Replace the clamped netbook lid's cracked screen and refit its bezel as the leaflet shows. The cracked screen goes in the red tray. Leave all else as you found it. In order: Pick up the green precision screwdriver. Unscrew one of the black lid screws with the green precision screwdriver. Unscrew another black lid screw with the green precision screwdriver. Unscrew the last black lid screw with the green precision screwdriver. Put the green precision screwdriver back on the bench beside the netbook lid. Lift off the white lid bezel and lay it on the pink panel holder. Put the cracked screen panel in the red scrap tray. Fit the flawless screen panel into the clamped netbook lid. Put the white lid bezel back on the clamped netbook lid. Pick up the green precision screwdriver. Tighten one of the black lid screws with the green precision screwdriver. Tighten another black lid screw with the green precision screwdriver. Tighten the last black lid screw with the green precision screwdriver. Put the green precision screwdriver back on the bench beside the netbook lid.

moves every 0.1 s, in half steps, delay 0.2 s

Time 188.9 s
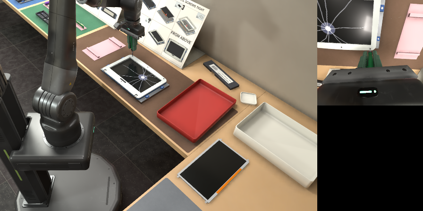C546 R474704541499600499420500560017e429597478

R500502497
R500494497503504500500
R497482491500526500500
R496474484500550500500
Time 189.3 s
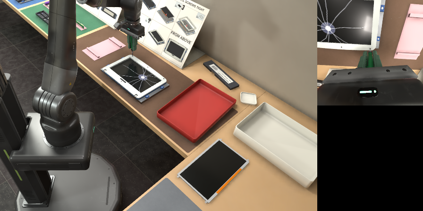C546 R474704541499600499420500560017e428597477

R495482477500578500500
R494494470500600500500
R494498470500608500500
R494498470500610500500
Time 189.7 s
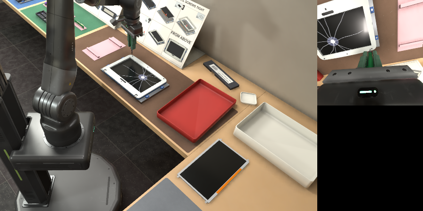C546 R473701537499600500457500590017e427594472

R494498470500612500500
R495498469500612500500
R494498467499612501500
R494498467499612501500
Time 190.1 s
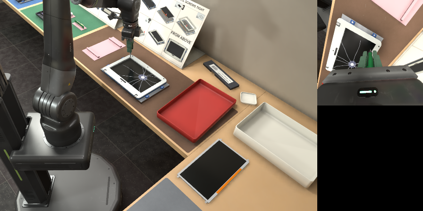C546 R471701531499600501540500592017e425592467

R495498469500612500500
R495498469500612500500
R495498469500612500500
R497498467500612500500
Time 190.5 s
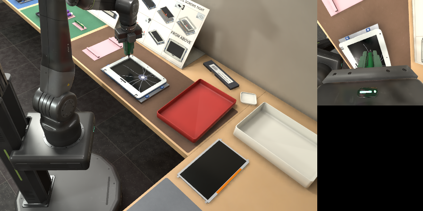C546 R470700524500600501596500529017e423591461

R495498466500612500500
R494498467500612500500
R494498467500614500500
R497498467500614500500
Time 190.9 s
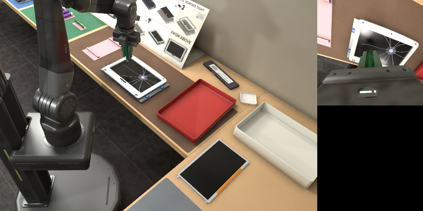C546 R469700517501600501584500446017e420589456

R495498466500612500500
R494498467500612500500
R494498467500612500500
R494498467500612500500
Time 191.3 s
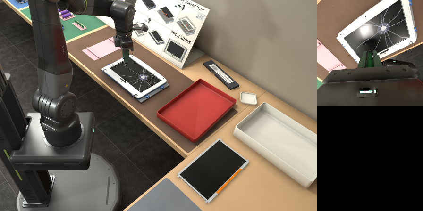C546 R468700511502600500523500403017e419588452

R492498466500612500500
R494498467500612500500
R494500467500612500500
R494498467500612500500
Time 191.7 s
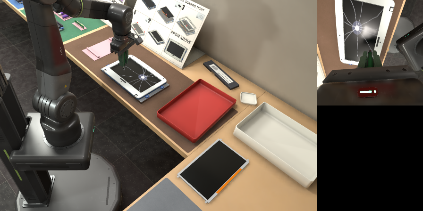C546 R467700503501600499432500427017e416588446

R492498469500608500500
R492502471500598500500
R495508480500574500500
R498512486500548500500
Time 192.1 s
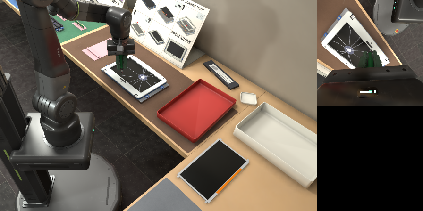C546 R465699496500600499400500502017e414587441

R499512493500524500500
R500508497
R500504500
hold
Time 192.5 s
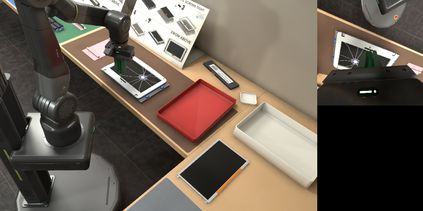C546 R465702493499600499405500532017e414587441

hold
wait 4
R501508499
R501516499
R500518500
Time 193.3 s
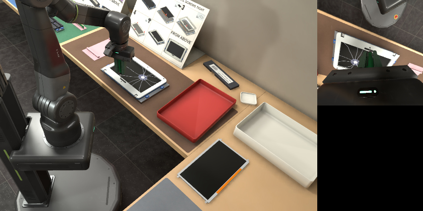C546 R465702494499600499405500532017e414587443

R500516500
hold
hold
hold
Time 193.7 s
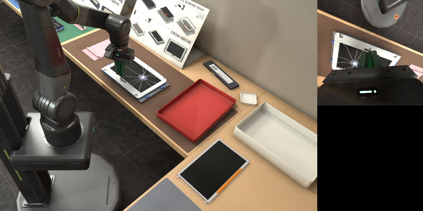C546 R465705494500600499405500532017e415587444

R501512499500450500500
R501514499500400500500
R500514500501384499500
R500514500501382499500
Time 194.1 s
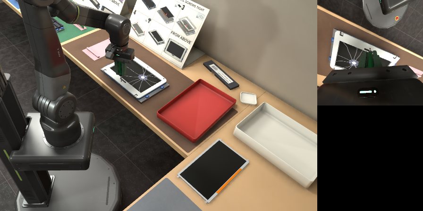C546 R465705494500600499401500517017e415587444

R501514501500382500500
R501514501500384500500
R500514500500384500500
R500514500500382500500
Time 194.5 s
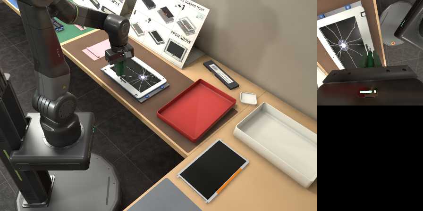C546 R465705494501600499425500434017e415587444

R500514500500382500500
R500514500500382500500
R500514500500382500500
R500514500500382500500
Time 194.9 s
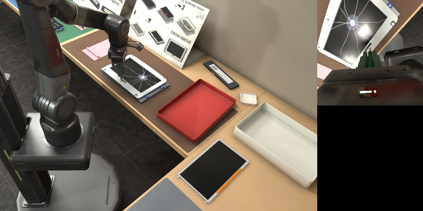C546 R465705494502600500515500401017e414587443

R500514500500382500500
R500514500500382500500
R500514500500384500500
R500514500500384500500
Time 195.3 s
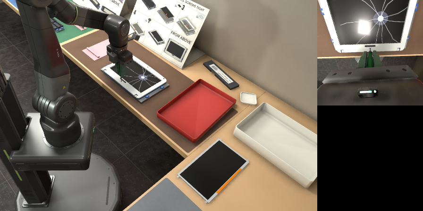C546 R465705494501600501587500451017e414587443

R500514500500382500500
R500514500500382500500
R499514499500382500500
R499514499500382500500
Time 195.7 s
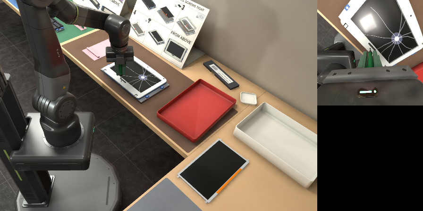C546 R465705494500600501596500526017e415587443

R499514499501382501500
R500514500501384501500
R500514500500384500500
R500514500500382500500
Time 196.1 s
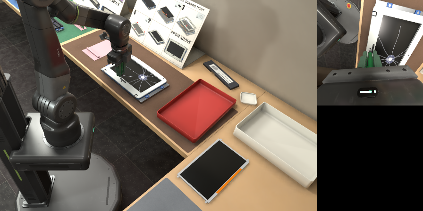C546 R465705494499600501529500596017e415587444

R501514499500382500500
R501514499500390500500
R501514499500432500500
R501514499500476500500
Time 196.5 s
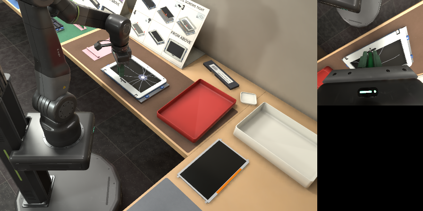C546 R465705494499600499444500583017e415587444

hold
hold
R501504499500506500500
R501498499500520500500
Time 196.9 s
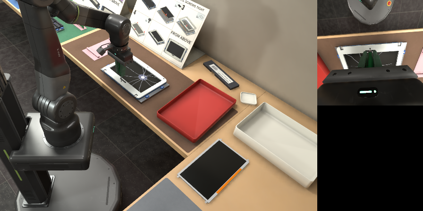C546 R465705494499600499429500570017e415587444

R500496500500556500500
R500496500500594500500
R499498499500610500500
R499498499500612500500
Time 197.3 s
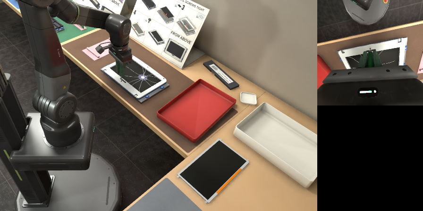C546 R465705494499600499454500589017e415587443

R500498500500614500500
R501500499500614500500
R501500499500612500500
R500500500500612500500
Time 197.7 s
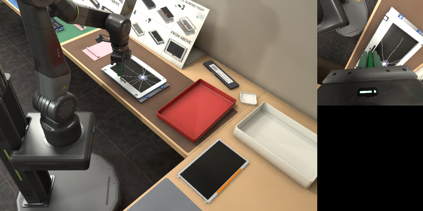C546 R465704494499600500539500592017e414587443

R500500500500614500500
R500500500500614500500
R499500499501614501500
R499500499501614501500
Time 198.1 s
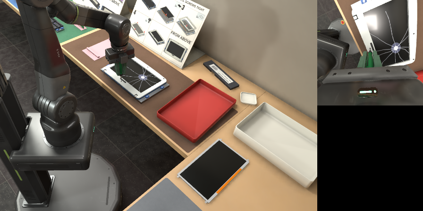C546 R465704494500600501596500529017e414587442

R501500499500614500500
R501500499500612500500
R500500500500612500500
R500500500500614500500
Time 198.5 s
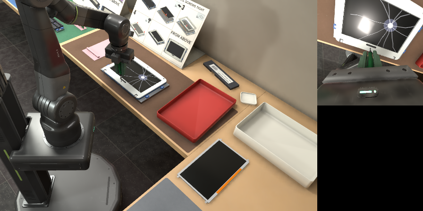C546 R465704494501600501584500445017e414587442

R500500500501614501500
R500500497501614501500
R500500497500614500500
R501500499500614500500
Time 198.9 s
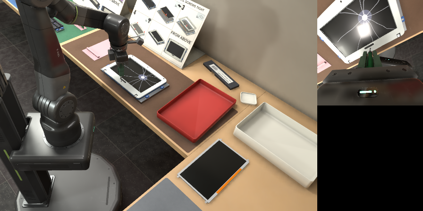C546 R465704494501600501512500401017e414587442

R500498500500614500500
R499498499500614500500
R500500497500612500500
R501500499501612501500
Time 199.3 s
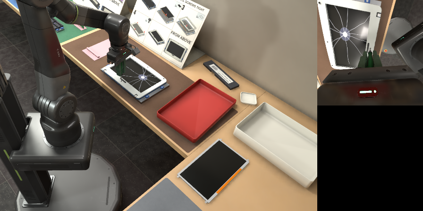C546 R465704494501600499431500428017e414587443

R500500500501614499500
R499500499500608500500
R499508499500572500500
R501516499500534500500
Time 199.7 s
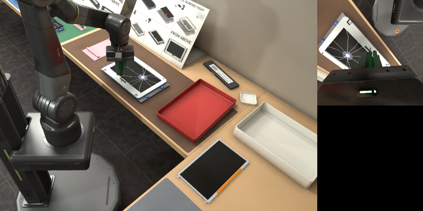C546 R465704494500600499400500506017e415587443

R500512500500514500500
hold
hold
hold
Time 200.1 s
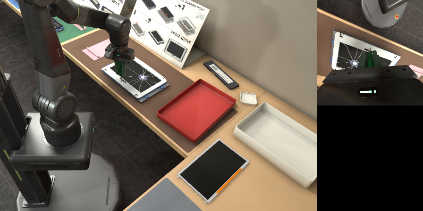C546 R465705494500600499405500532017e415587444

R500514500500448500500
R500514500500398500500
R500514500500384500500
R500514500500382500500
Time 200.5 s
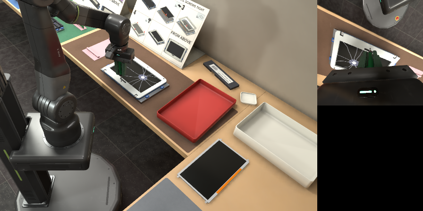C546 R465705494500600498400501506017e415587444

R500514500500382500500
R500514500501382501500
R500514500501380501500
R500514500500380500500
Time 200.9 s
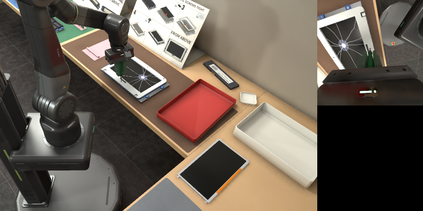C546 R465705494502600499424501435017e415587443

R500514500499382499500
R500514500500382500500
R500514500500380500500
R500514500500380500500
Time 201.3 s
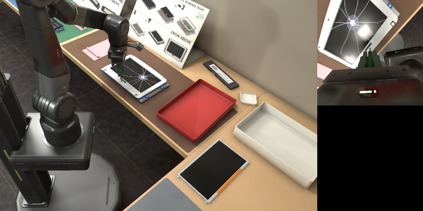C546 R465705494502600501515500401017e414587443

R500514500500382500500
R500514500500382500500
R500514500499382499500
R500514500500382500500
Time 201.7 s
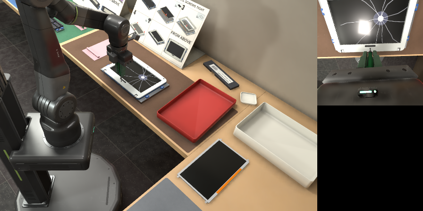C546 R465705494501600502587500450017e414587443

R500514500500380500500
R500514500500380500500
R501514499500382500500
R501514499501382499500
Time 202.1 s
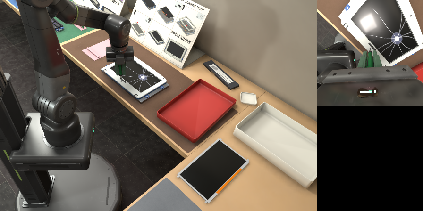C546 R465705494500600501596500526017e415587443

R500514497501382499500
R501514499500382500500
R501514499500380500500
R501514499500380500500
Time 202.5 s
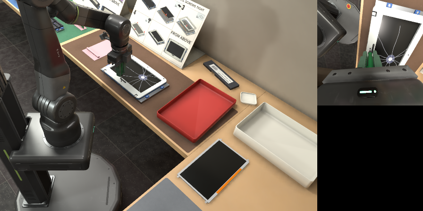C546 R465705494499600501540499592017e415587443

R500514500500382500500
R500514500500390500500
R501514499500430500500
hold
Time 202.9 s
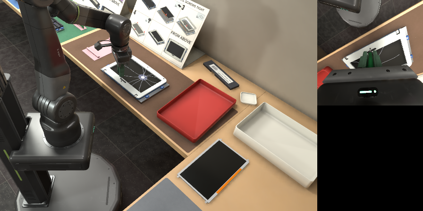C546 R465705494499600499444500583017e415587444

hold
R500514500500498500500
hold
hold
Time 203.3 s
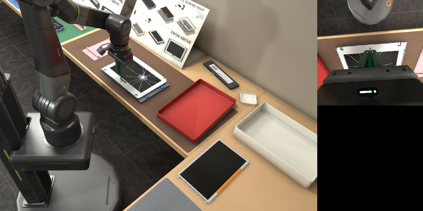C546 R465705494499600499429500571017e415587444

R501512499
R501504499500504500500
R501496499500518500500
R500494500500556500500
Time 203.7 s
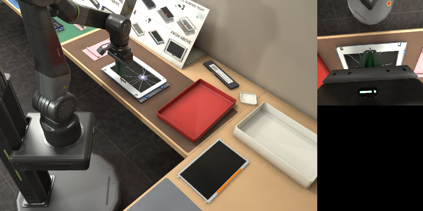C546 R465705494499600499429500571017e415587444

R499496499500594500500
R499500499500610500500
R501500499500612500500
R501500499500612500500
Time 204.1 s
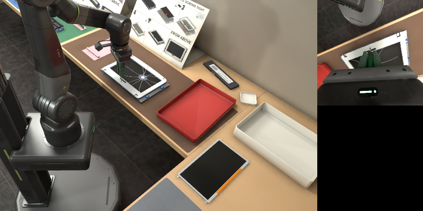C546 R465704494499600500474500597017e415587443

R500500500500614500500
R500500500500614500500
R500500500500614500500
R499500499500614500500
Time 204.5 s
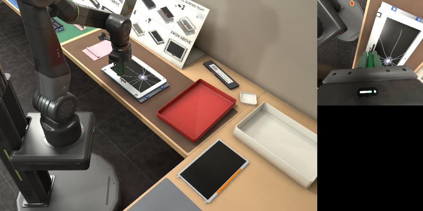C546 R465704494499600501558500582017e414587443

R499500499500612500500
R500500500500612500500
R500500500501614501500
R500500500501614501500
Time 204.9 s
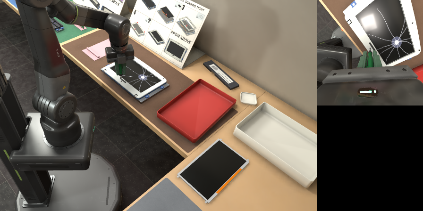C546 R465704494500600501600500508017e414587442

R500500497500614500500
R501500499500614500500
R500500500501614501500
R500500500501614501500
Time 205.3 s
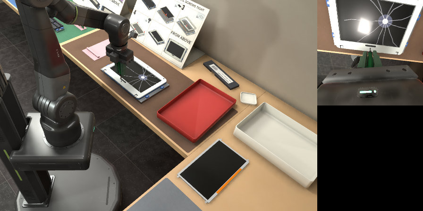C546 R465704494501600501577500436017e414587442

R500500497500614500500
R500498497500612500500
R500498500500612500500
R500500500501614501500
